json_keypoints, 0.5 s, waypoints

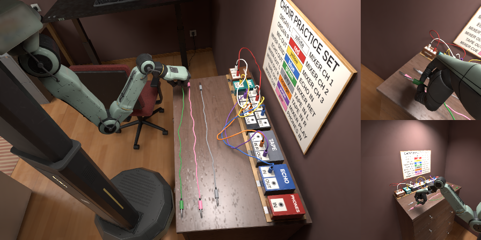R 458 -313 63, 22 4 -97, 53 -84 9, 0, tips 22 44 128, 25 69 130, 8 54 75, -13 52 68. Base. Camera -319 -712 797, 57 32 -76, 36 -92 -12
{"arm": {"points": [431.9, -317.7, 180.4, 453.2, -305.0, 62.5, 463.8, -321.9, 64.3], "thumb": [22.3, 43.8, 128.0], "index": [24.7, 68.7, 130.4], "middle": [8.1, 53.7, 75.4], "ring": [-13.5, 52.0, 67.6]}, "base": [0.0, 0.0, 0.000]}

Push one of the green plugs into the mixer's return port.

{"arm": {"points": [402.4, -410.0, 239.6, 417.4, -439.0, 123.7, 433.5, -449.0, 130.0], "thumb": [25.0, 62.0, 117.3], "index": [28.1, 50.8, 119.6], "middle": [8.1, 53.8, 75.2], "ring": [-13.5, 52.2, 67.6]}}
